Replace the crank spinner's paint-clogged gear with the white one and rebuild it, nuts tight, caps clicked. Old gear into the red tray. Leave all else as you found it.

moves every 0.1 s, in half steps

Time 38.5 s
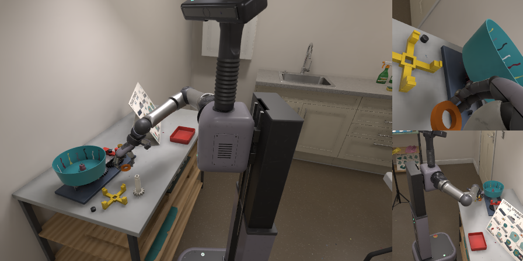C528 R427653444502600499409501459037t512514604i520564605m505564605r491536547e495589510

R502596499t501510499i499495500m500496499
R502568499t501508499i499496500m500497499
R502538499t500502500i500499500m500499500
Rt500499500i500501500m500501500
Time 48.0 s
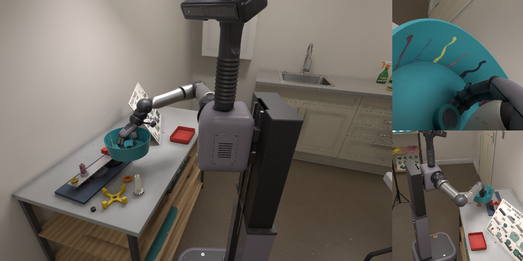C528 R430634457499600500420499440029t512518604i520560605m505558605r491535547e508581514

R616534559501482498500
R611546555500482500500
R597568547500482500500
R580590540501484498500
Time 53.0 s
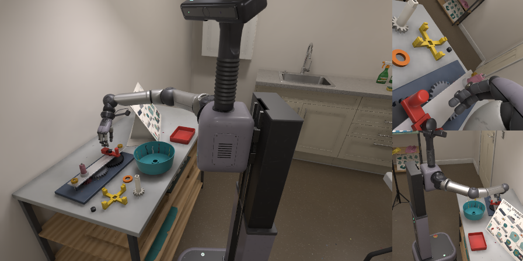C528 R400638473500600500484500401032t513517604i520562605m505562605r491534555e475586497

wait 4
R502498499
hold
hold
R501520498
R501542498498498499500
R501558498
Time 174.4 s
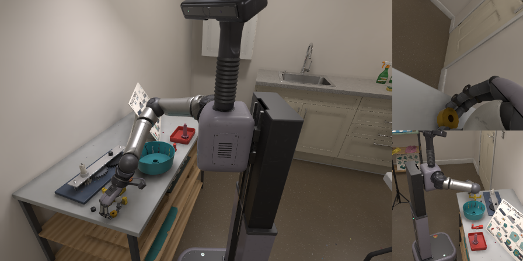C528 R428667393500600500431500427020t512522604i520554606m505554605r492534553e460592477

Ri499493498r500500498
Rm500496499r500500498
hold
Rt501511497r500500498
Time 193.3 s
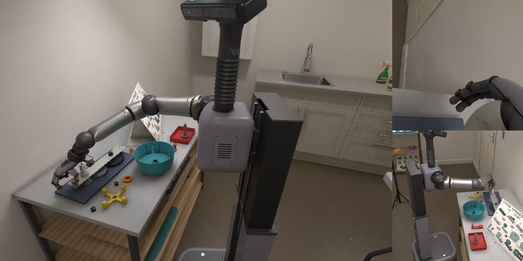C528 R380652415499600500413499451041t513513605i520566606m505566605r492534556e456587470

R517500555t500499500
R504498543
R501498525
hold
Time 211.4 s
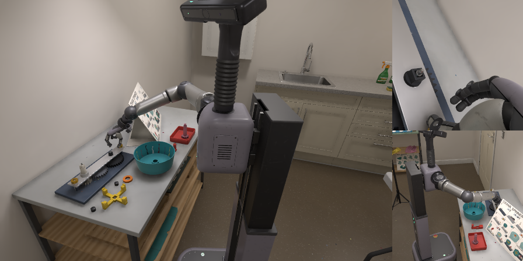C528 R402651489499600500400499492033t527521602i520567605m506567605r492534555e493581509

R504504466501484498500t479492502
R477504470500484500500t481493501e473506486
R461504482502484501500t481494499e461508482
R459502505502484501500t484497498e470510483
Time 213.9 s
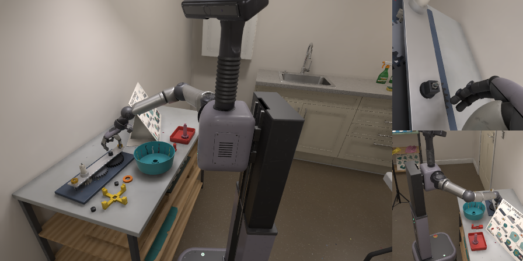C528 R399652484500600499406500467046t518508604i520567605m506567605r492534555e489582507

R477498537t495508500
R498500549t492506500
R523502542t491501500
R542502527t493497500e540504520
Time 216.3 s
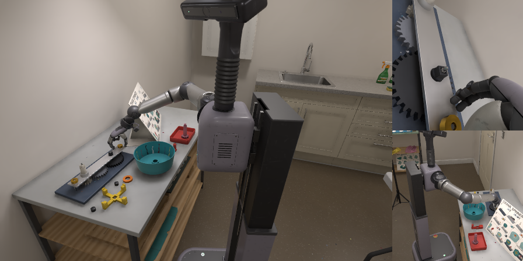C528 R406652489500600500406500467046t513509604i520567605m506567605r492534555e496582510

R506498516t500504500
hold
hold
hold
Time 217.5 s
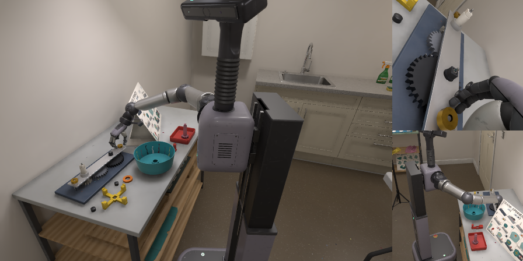C528 R407652490500600499427499431035t513516604i520563605m506563605r492534555e492585509

hold
Rt500504500i500496500m500496500
Rt500505500i500495500
Rm500495500
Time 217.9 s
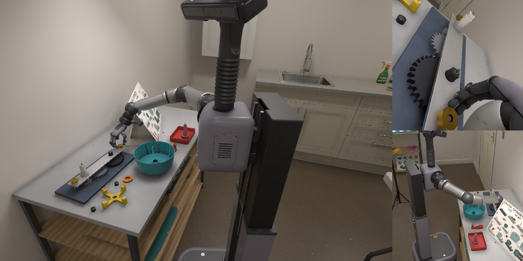C528 R407652490500600499429499430028t513519604i520559605m506560605r492534555e492585509

Rt500504500i500495500m500495500
Rt500504500i500495500m500495500
Rt500504500i500495500m500495500
Rt500502500i500501500m500501500
Rt500510497i499495498m500496498r500500499
Rt502520493i499490497m499491496r500500498
Rt503527489i498485495m499486494
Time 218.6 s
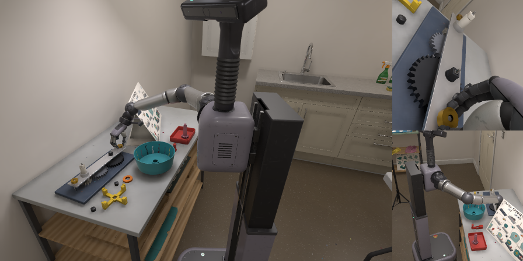C528 R407652490500600499429499430020t513523604i520556605m505556605r492534554e492585509

R501498498500506500500r500500498
R501498498502532499500r500500498
R501498498502564499500t502525490i498485495r500500498
R501498498502586501500r500500498
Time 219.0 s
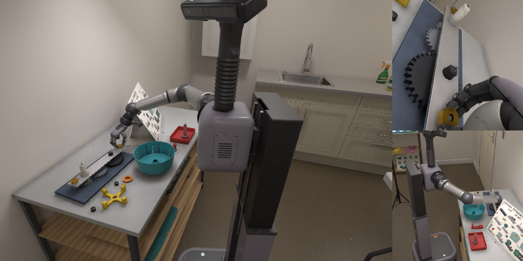C528 R407652490501600500419501441018t513524604i520555605m505555604r492534552e494584510

R501498498499592502500r500500498e530488511
R501498498498592501500
R501498498498594501500r500500498
R501498498499598502500
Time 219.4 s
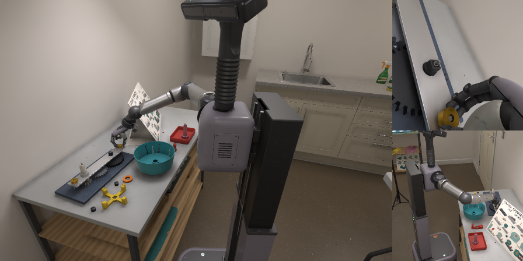C528 R407652490501600500401501489018t511525604i521555605m505555605r492534550e497582511

R501498498501606502500
R498498499501614502500t505525490m500487495r500501499
R498496499501600502500t503513496i498493498m500493498
R500496500501566502500t502500500i499500500m499500500r500500501
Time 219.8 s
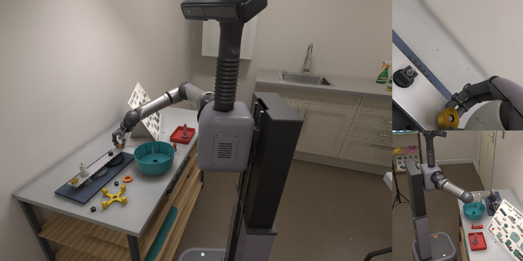C528 R407652490501600500411501546017t507525603i521554605m505555605r492535548e493582509

R500496500t503498500i500502500m499502500r500499501
Rt504497500i500504500m500504500
Rt503497500i501504500m500505500
Rt503492500i500508500m500508500r500500501
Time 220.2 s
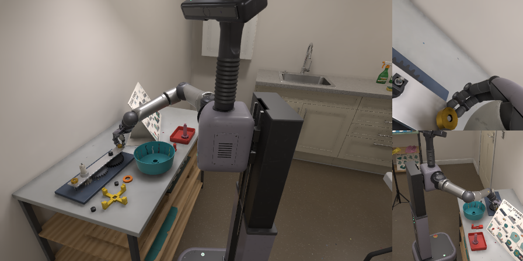C528 R407652491500600500419500558024t510521604i521558605m505558605r492534549e491582508

Rt503491500m500506500r500500504
Rt502493500
Rt501498500i499502500r500500504
Rt500500501m501501500r500500503
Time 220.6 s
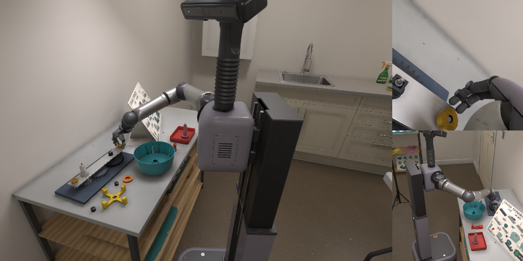C528 R407652490500600500419500558038t512513604i520564605m505564605r492534553e491582508

hold
hold
R502472499500492500500
R506444500500482500500t500496500i500504500m500504500
R518430503500470500500
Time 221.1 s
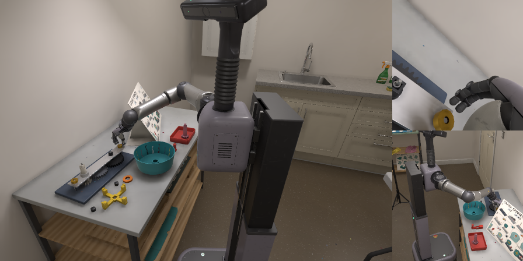C528 R407650490500600500417500556039t512514605i520565605m506565605r492533555e492581509

R531436507500462500500
R540452512500456500500
R546468513500452500500
R554482516500452500500
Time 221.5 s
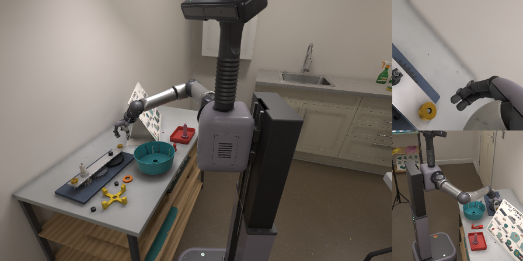C528 R413640492500600500406500534046t512510604i520568605m505568605r492534555e503579513

R561494518500450500500
R567500522498452499500
R569504522498450499500
R569504522500452500500
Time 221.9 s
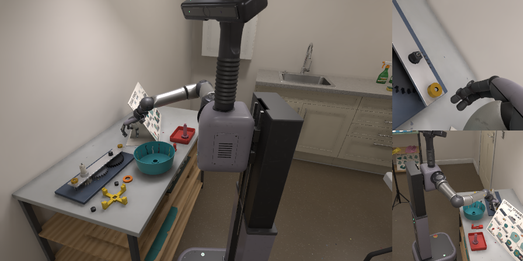C528 R423639496500600500400500507046t512510604i520568605m505568605r492534555e517581515

R569504520500450500500
R569504520500450500500
R569504522500450500500
R569504522500452500500
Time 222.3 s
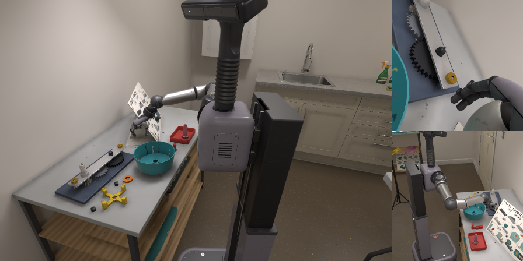C528 R434640500500600500402500479046t512510604i520568605m505568605r492534555e529583515

R569504522500452500500
R567504522500450500500e548502491
R567504520500450500500
R567504520500450500500
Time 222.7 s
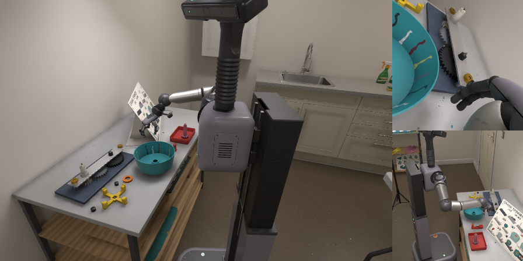C528 R446641503500600500411500453046t512510604i520568605m505568605r492534555e538584513

R567504522502450501500
R565508521500450500500
R561510520500450500500
R554516516500450500500
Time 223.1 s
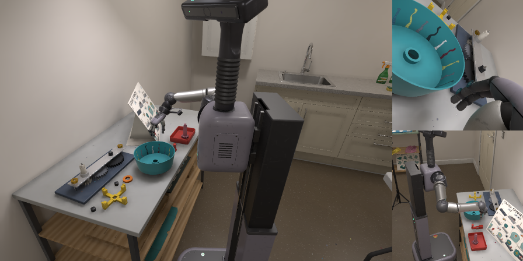C528 R456642507500600500428500431046t512510604i520568605m505568605r492534555e542585512

R548524514500450500500
R544538513500450500500
R540550512500452500500
R531566509500456500500
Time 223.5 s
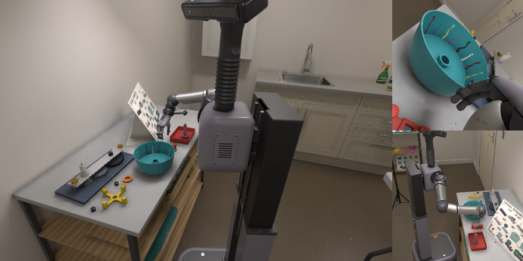C528 R464648510500600499450499413046t512510604i520568605m505568605r492534555e542586512

R521570506501460498500
R512554501502472499500
hold
R502510499502494501500
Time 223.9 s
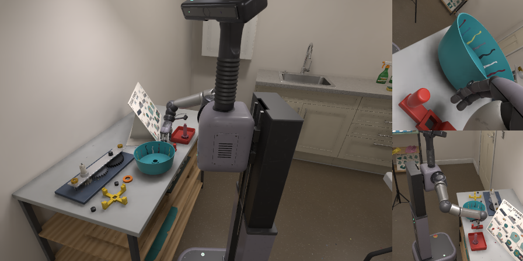C528 R467657511500600500466500406046t512510604i520568605m505568605r492534555e537586513

hold
hold
hold
R499518498
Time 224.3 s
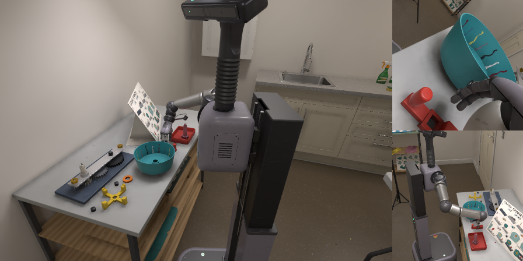C528 R467658511500600500467500406046t512510604i520568605m505568605r492534555e537586513

R499536498500498500500
R499550498
R499550498
R501536498
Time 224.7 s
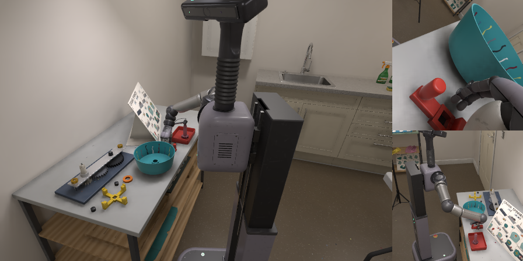C528 R467666511500600500468500405046t512510604i520568605m505568605r492534555e533586514

R501518498
hold
Rt501505500i500496500m500496500
Rt501506500i500495500
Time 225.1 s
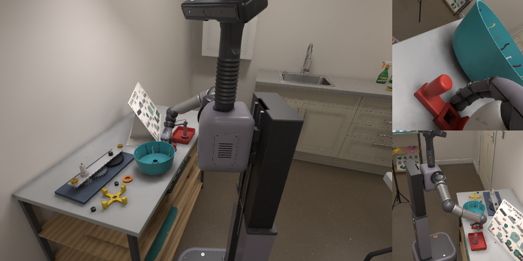C528 R467667511500600500468500405045t512510605i520568605m505568605r492534555e532586514

Ri500495500m500495500
Rt500505500i500495500m500496500
Rt500504500i500496500m500496500
Rt500504500i500496500m500496500
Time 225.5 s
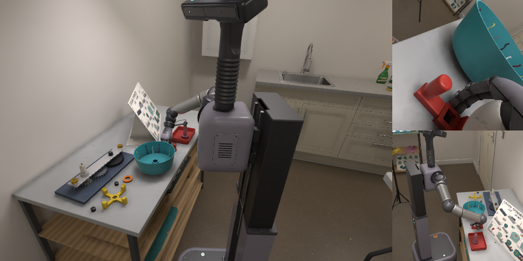C528 R467667511500600500468500405031t513517605i520561605m505561605r492534555e532586514

Rt500504500i500496500m500496500
Rt500504500i500496500m500496500
Rt500504500i500496500m500496500
Rt500501500i500501500m500501500
Rt500506499i500498500m500499500
Rt501511497i499496499m500496499r500500498
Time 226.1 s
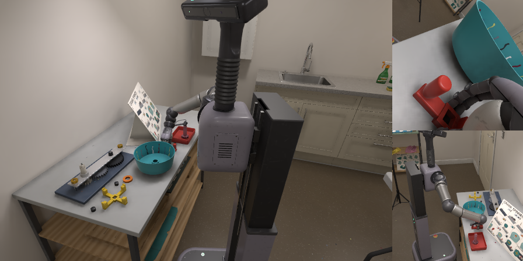C528 R467667511500600500468500405025t513521605i520558605m505559605r492534555e532586514

Rt501515496i499493498m500493498
Rt501513496i499493498r500500497
Rt501514496i499492498m499492497
Rr500500498
Rr500500498
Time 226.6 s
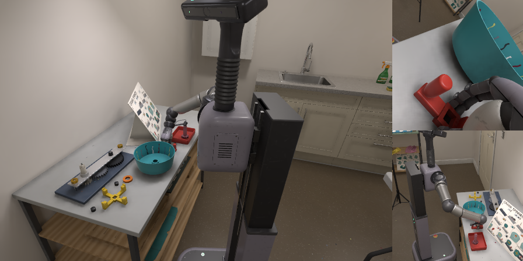C528 R467667511500600500468500405023t513522604i519558605m505558605r492534552e532586514

Rm500493498r500500498
hold
R501484498r500500498
R501456498
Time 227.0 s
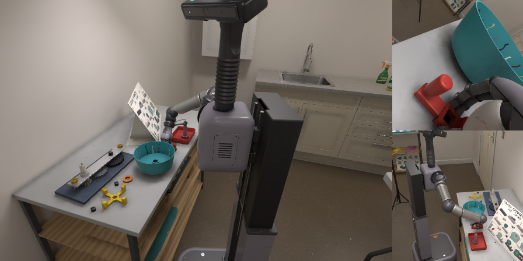C528 R467667511500600500468500405023t513522604i519558605m505558605r492534550e532586514

R501422498
R499392498r500501499
R493376496
R482374489
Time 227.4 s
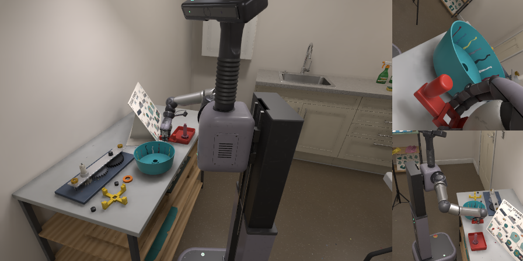C528 R466649510499600500468500405023t513522604i519558605m505558605r492534548e539586513

R459394476499502498500
R427426458t500513497r500501499
R400456444
R386472435500502500500
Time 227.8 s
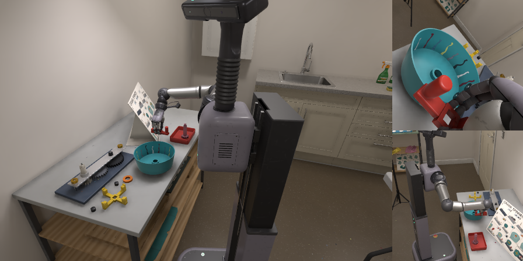C528 R455637504500600500467500405023t512521604i519557605m505558605r492535547e533584514

R382478432
R383478430
R383478430
R383478430499502502500
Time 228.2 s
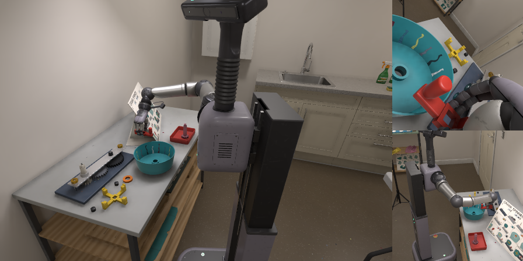C528 R436634493501600500467500406023t512521604i519557605m505557605r492535547e516580515

R382478432
R382478432
R382478432502502501500
R383480430
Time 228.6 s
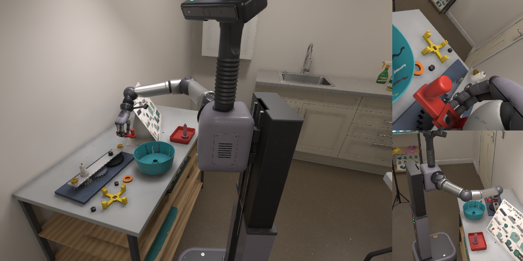C528 R416630482501600500466500406023t512521604i519557605m505557605r492535547e496576511

R392494435
R406522443499502502500e408510446
R433548459t502514496r499501499e431528457
R461568476e459534469
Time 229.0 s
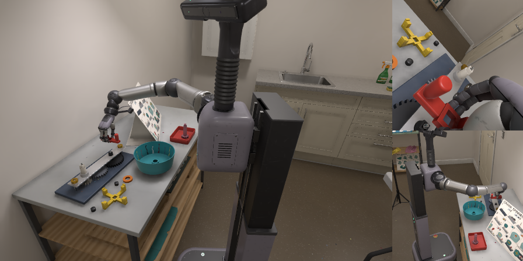C528 R401634474501600500465500406023t512521604i519557605m505557605r491536547e480576502

R486562490
R499540496
hold
hold
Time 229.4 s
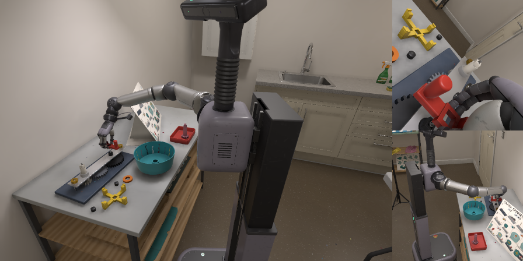C528 R400641473500600499465500406023t513522604i519557605m505557605r491536546e477580500

hold
hold
R499506498506490495500
R497512495511480491500
R496522493515478484500
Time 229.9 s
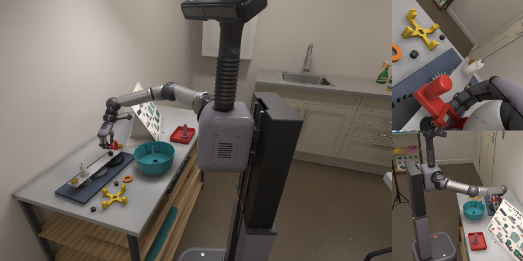C528 R400642473501600501467501406023t513522604i519557605m505557605r491536546e475580498

R494526492514482481500
R496526493511490484500
R497524495507494490500
R499516498
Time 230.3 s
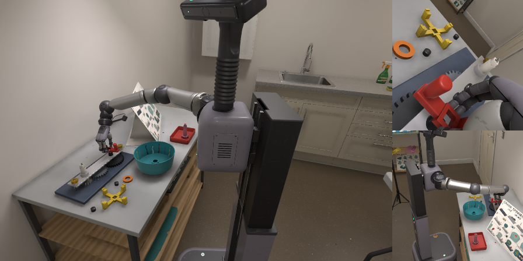C528 R399647472511599509477511403023t513522604i519557605m505557605r491536546e468581491

R501512498
R504506499
R506502500
R508500502
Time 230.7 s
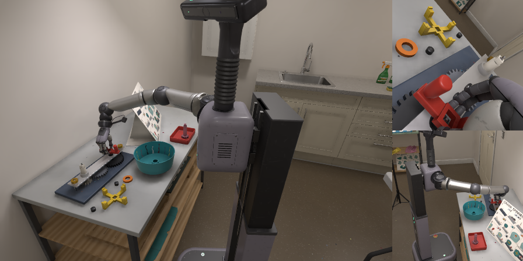C528 R399649473512599510478512403023t513522604i519557605m505557605r491536546e468582490

R508498502
R508498502498494501500
R506500502496490505500
R506502502495502509500
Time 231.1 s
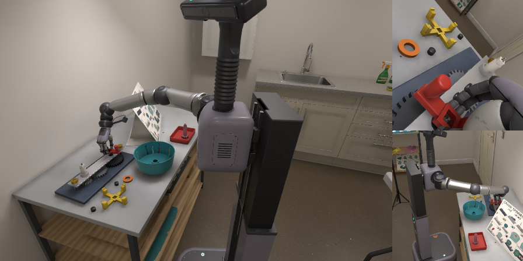C528 R400649473510599509480511403023t513522604i519558605m505558605r491536546e468582491

R504502501494516515500
R504502501491514516500
R504500499491502516500
R502500499492494512500
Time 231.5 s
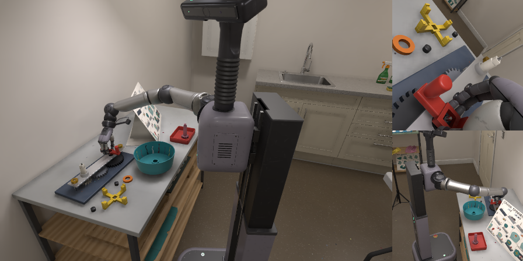C528 R400649473503600504475505403023t513522604i519558605m505558605r491536546e472583496

hold
hold
hold
hold
Rt500513496i500493498m499492497
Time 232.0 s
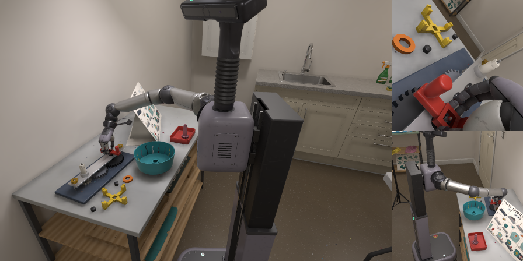C528 R400650473500600502477502403023t513522604i519557605m505558605r491536546e473583496

R501500498
R501506498
R502512499t500510498i500495499m500495498
R502512499t500504500i500498500m500498500
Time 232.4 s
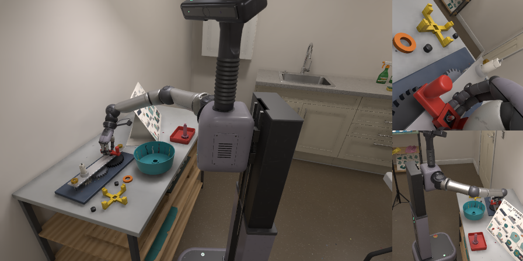C528 R400651473500600502477502403024t513521604i520557605m505557605r491536546e473584496

Rt500499500i500501500m500501500
Rt500498500i500502500m500502500
Rt500497500i500504500m500504500
Rt500496500i500505500m500504500
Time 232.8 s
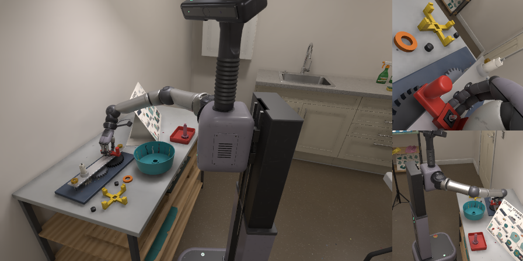C528 R400652473500600502477502403030t513518605i520560605m505560605r491536546e473584496

Rt500491500i500509500m500509500r500499504
hold
Rr500499504
Rt500498500r501499505
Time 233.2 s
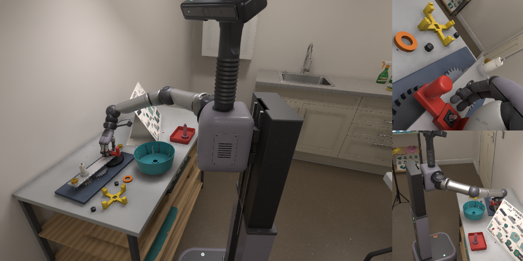C528 R400652473500600502477502403045t512510604i520568605m505568605r491535551e473584496

hold
Rr500499504
Rr500499502
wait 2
R501468496500498500500
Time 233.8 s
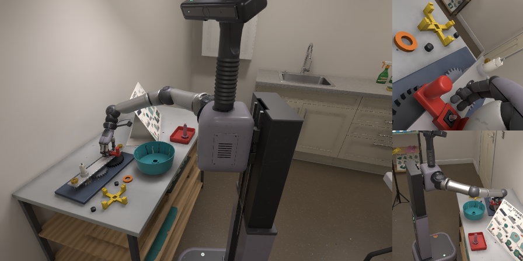C528 R400652473500600502477502403046t512510605i520568605m505568605r492534555e473584496

R505438489500496500500t500504500i500496500m500496500
R516416467500490500500t500505500i500495500m500495500
R530420440500484500500t500505500i500495500
R543450410498480499500t500504500i500496500m500496500e516480515
